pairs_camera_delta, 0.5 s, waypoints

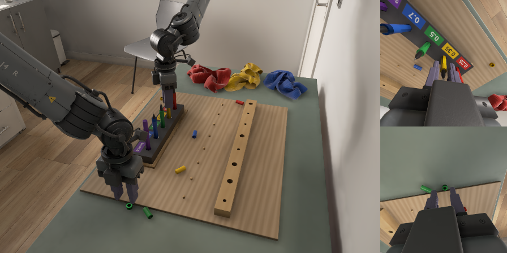R -160 172 732, 1 81 59, -95 -17 25, 31. L -76 -85 1001, 1 81 59, -26 -57 78, 24. Base. Camera 1426, -1 -81 -59

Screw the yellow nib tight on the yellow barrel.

R: position x=+0 y=+0 z=+0 | L: position x=+0 y=+0 z=+0 rotation rx=-0.8 ry=-51.0 rz=-37.8
